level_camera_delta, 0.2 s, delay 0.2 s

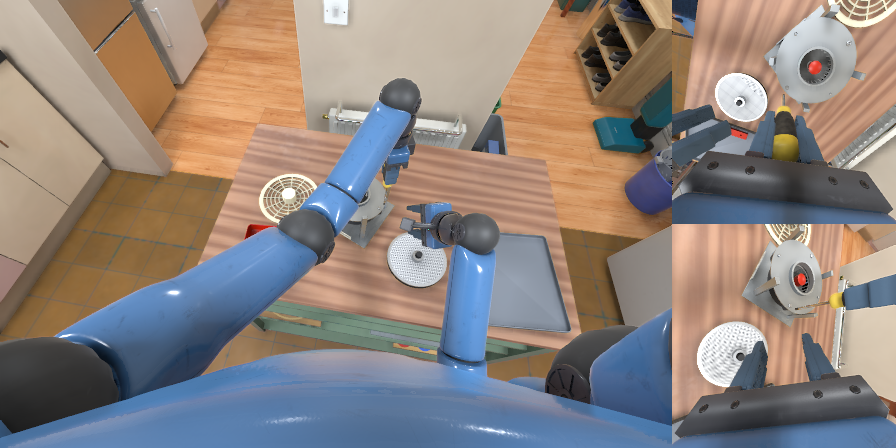R 195 653 377, -24 78 58, -8 -61 79, 50. L 135 610 485, 6 100 -1, -14 2 99, 27. Base. Head -1 61. Camera 873, 0 87 49, 100 0 0

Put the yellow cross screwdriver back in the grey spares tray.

R535478494495525524500 L544479481483485477474 B500500500
